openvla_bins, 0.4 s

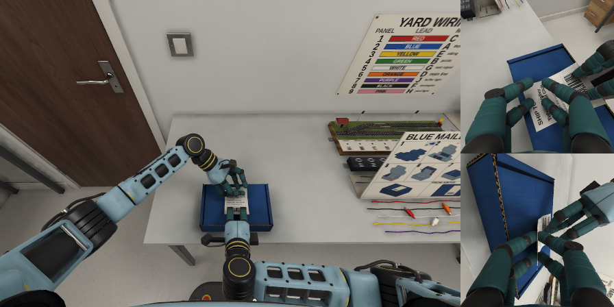R 19 184 620, 1 -33 94, 0 -94 -33, 0, tips 19 -5 131, 19 6 131, -19 6 130, -19 -5 130. L 30 118 670, 66 63 41, -38 75 -55, 11, tips 18 14 131, 19 -13 131, -19 -13 130, -19 15 131. Base. Head 1 53. Camera 1503, 0 -60 -80

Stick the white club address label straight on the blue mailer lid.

128 124 124 140 128 128 5 128 117 132 128 145 137 128 144 136 128 114 134 128 128 128 128 128 128 27 128 128 128 128 128 128 128 127 129 128 128 128 128 128 128 128 128
